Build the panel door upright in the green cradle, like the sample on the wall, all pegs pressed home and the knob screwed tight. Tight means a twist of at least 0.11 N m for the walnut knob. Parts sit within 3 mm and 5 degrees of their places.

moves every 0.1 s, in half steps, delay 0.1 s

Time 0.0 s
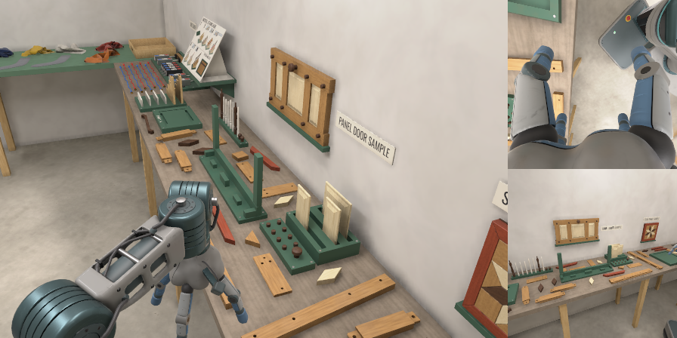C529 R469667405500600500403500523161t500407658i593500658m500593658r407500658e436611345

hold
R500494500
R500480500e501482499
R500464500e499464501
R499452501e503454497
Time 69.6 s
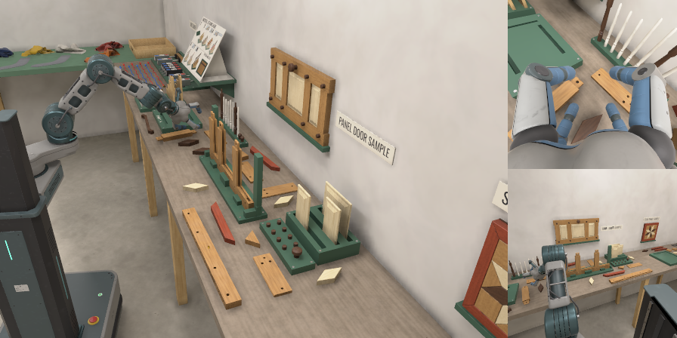C529 R422694722537559572561543434085t500448657i552500657m500552658r448500658e350613649

E480500
E468499
E470499
hold
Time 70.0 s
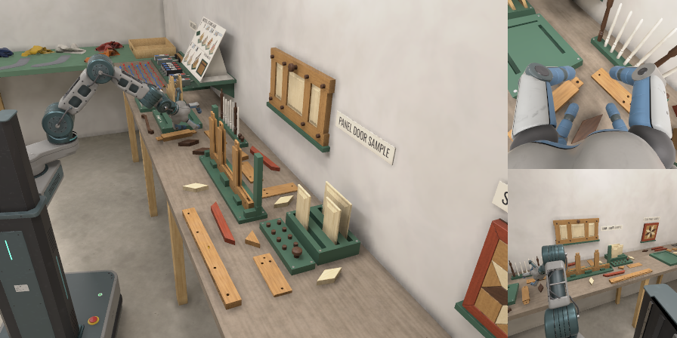C529 R422694722537559572561543434085t500448657i552500657m500552658r448500658e350613649

hold
hold
hold
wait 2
R500500500498498499500t500501500i499500500m500499500r501500500
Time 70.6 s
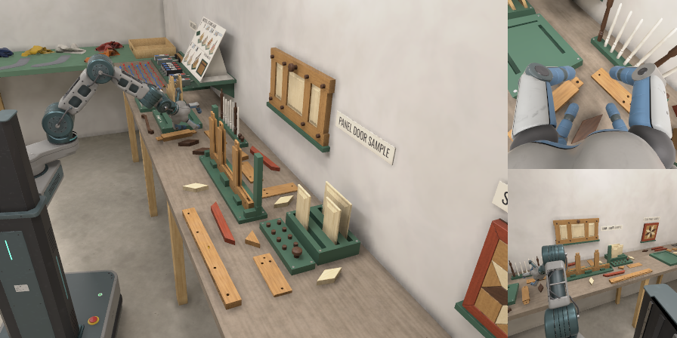C529 R422694722537559572561543434085t500448657i552500657m500552658r448500658e350613649

R495502504488492499500t500503500i494500499m500494499r506500499
R488504509477484497500t500512498i481500496m500481496r519500496
R479506514461472495500t500506500i491500499m500491499r509500499
R471510518446460494500t500498501i504500501m500504501r497500501
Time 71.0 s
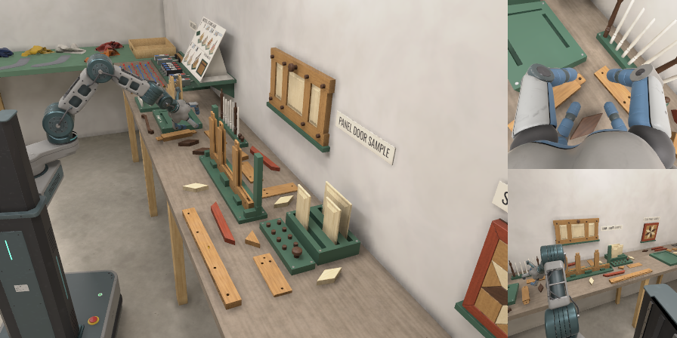C529 R420695723532567568568534435068t500455656i542500656m500542656r458500656e349613650

R460510520435452496500i510500502m500510502
R449508521428450498500
R434506520424452504500
R425506516426456511500
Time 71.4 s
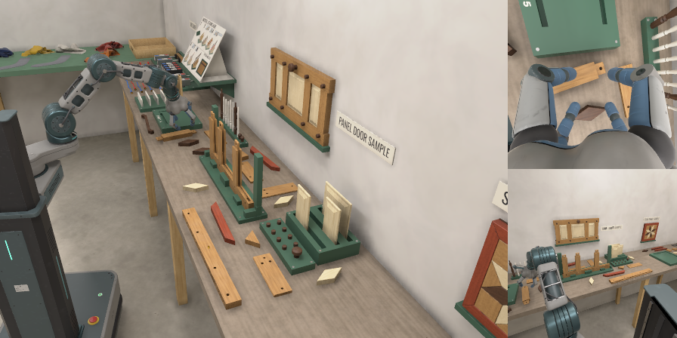C529 R411698726514592536589504454080t500450658i549500657m500549657r451500658e347615659

R430518509442468516500
R445534503461482515500
R470542500478492509500
R489542501
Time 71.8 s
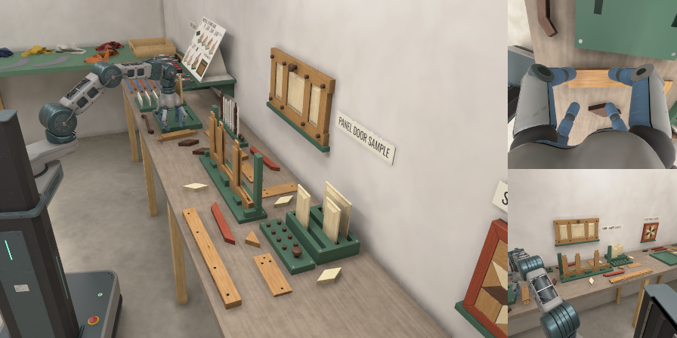C529 R397703727500600502596500473080t500450658i549500657m500549657r451500658e346627675

R498526499
hold
hold
hold
R499514502
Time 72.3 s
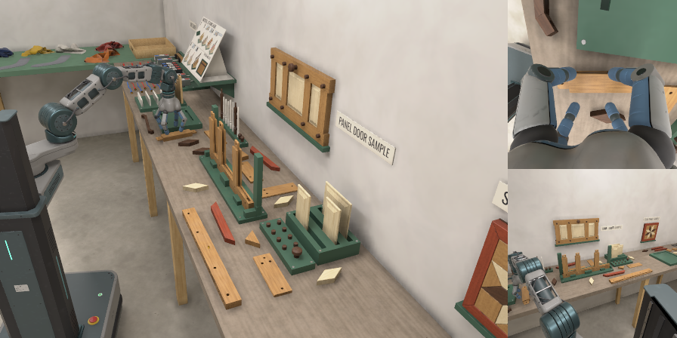C529 R396707727500600500596500474080t500450658i549500657m500549657r451500658e346629677

R499528502
R497532500
R498528499
R500526500
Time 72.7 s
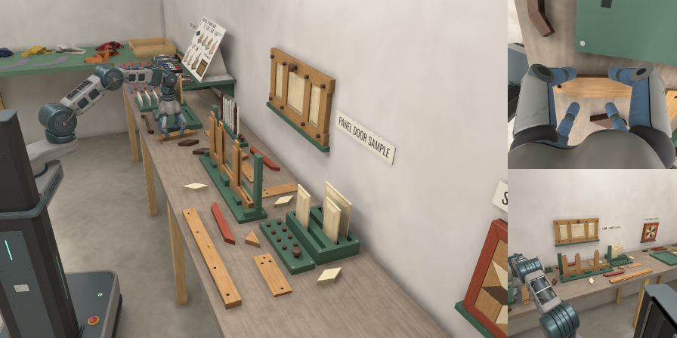C529 R396712727500600500596500474080t500450658i549500657m500549657r451500658e346631678

R500524500
R500514500
hold
R500500500
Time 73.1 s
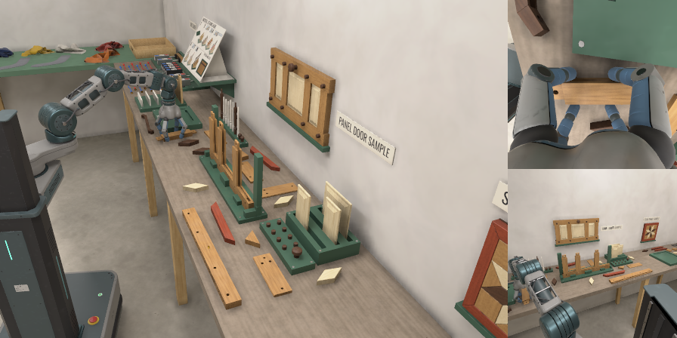C529 R396717727500600500596500474080t500450658i549500657m500549657r451500658e346632678

hold
Rt500505500i495500500m500495500r505500500
hold
Rt500505500m500495500r505500500
Rt500506500i495500500m500495500r506500500
Rt500506500i495500500m500495500r506500500
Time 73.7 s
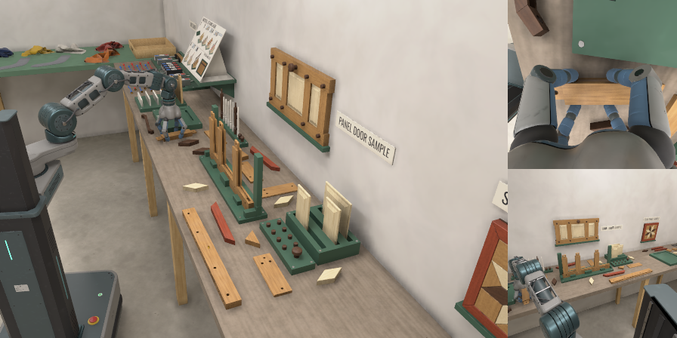C529 R396717727500600500596500474071t500455658i545500657m500545658r455500658e346632678

Rt500501500m500495500r501500500
Rt500507498i490500498m500489498r512500497
Rt500521492i470500488m500469488r532500487
Rt500534485i453500476m500453475r549500474
Rt500534484i451500472m500450471r551500470
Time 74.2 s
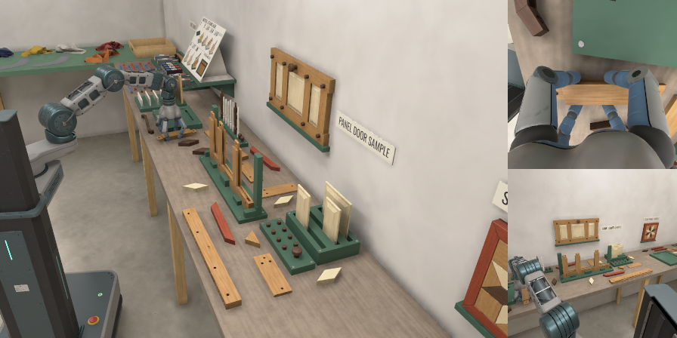C529 R396717727500600500596500474061t500460657i540500657m500541657r459500657e346632678

R500496500i453500473m500451471
R500482500
R500466500
R500456500
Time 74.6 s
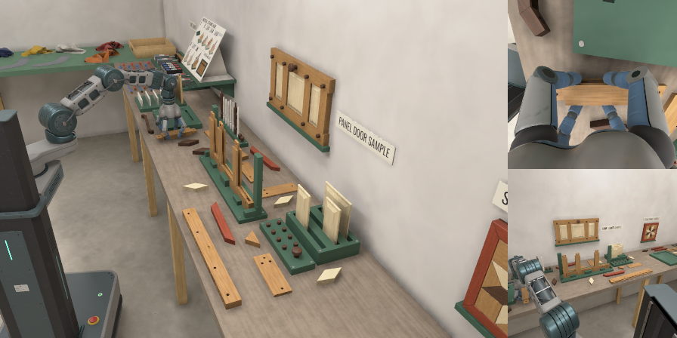C529 R396714727500600500596500474060t500462656i539500656m500540657r460500657e346632678

R499450502
R491440508502502497500
R480430520504504491500
R463422542509506484500
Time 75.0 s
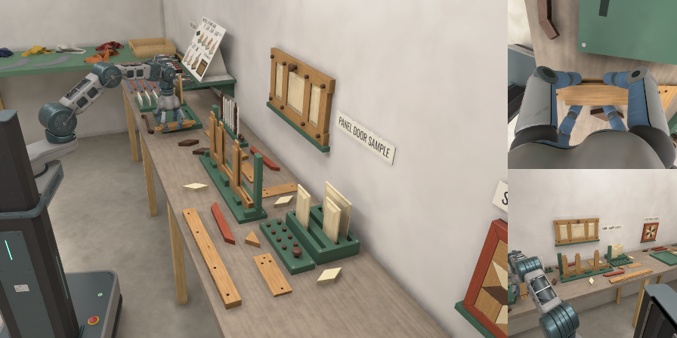C529 R395703728502600501596499473060t500462656i539500656m500540657r460500657e344628677

R447420563514508478500
R434430576518508473500
R427440582520506470500
R421450586523502467500t500531486m499451471
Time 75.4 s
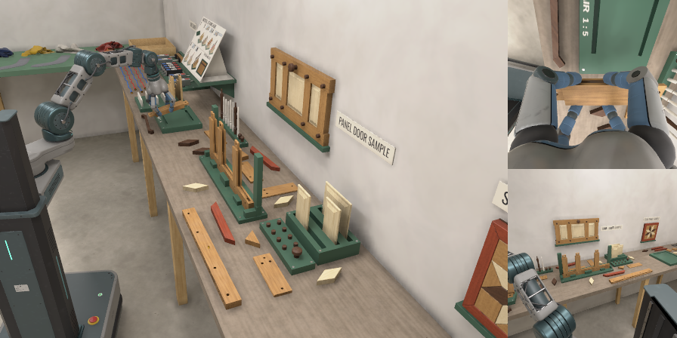C529 R384687742519597512593486467060t500462656i538500656m500540657r460500657e329616678

R417454588524500465500m499451470
R413458584526496462500
R411460580529492462500
R418462571527490465500m499451470r550501470
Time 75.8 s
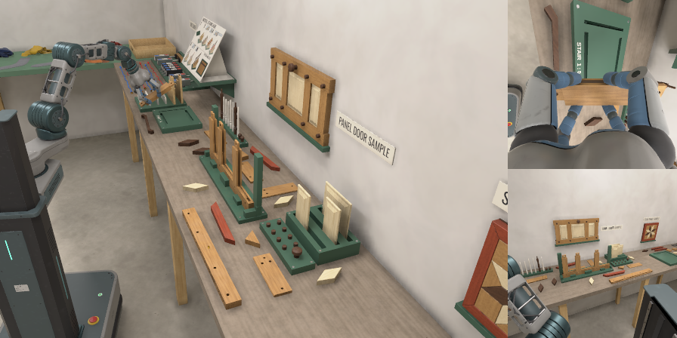C529 R367677762543585530588469464059t500462656i539500656m500540657r460500657e309608680

R429468559524488468500i454501474m499451471r550501470
R446476544518490476500m499451470r550501470
R460482530513492483500i454501473m499451470r550501470
R481490515i454501473m498451470r550501470
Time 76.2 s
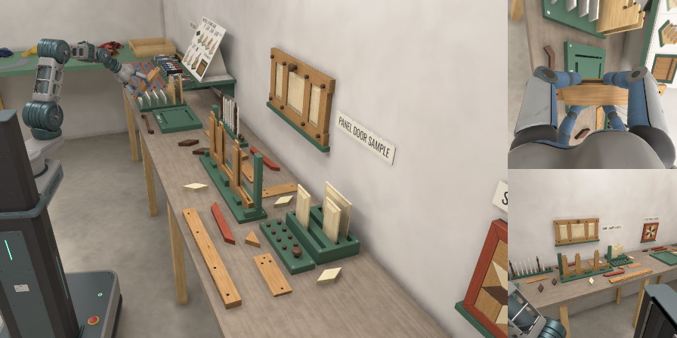C529 R353670773556569547583457464059t500462656i539500656m500540657r460500657e295605680

R494496505i454501473m498451470r550501470
Ri454501473m498451470r550501470
Ri454501473m498451470r550501470
Ri454501473m498451470r550501470
Ri454501473m498451470r550501470 B495500500
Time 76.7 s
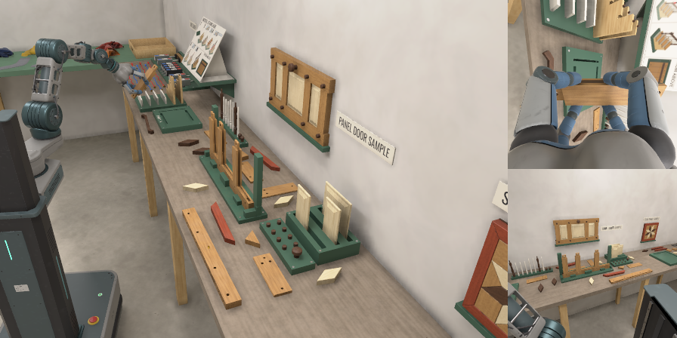C529 R351670775557567549582456464059t500462656i538500656m500540657r460500657e292605680

R501500498501500498500i454501473m498451470r550501470 B486500500
R501498496i454501473m498451470r550501470 B476500500
Ri454501473m498451470r550501470 B467500500
Ri454501473m498451470r550501470 B459500499
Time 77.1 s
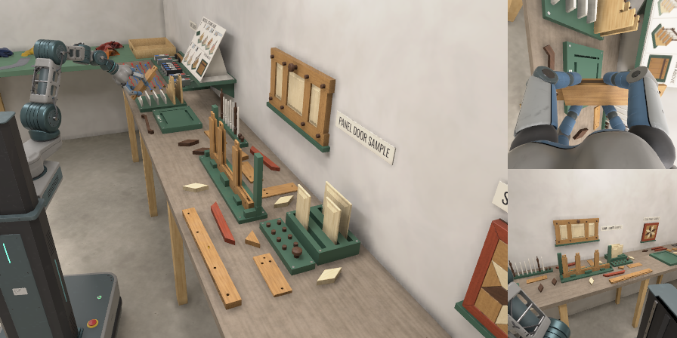C529 R352670769557566549582456464059t500462656i538500656m500540657r460500657e293605674

Ri454501474m498451470r550501470 B451500499
Ri454501474m498451470r550501470 B445500499
Ri454501474m498451470r550501470 B440500499
Rt500530487i454501474m498451470r550501470 B437500499
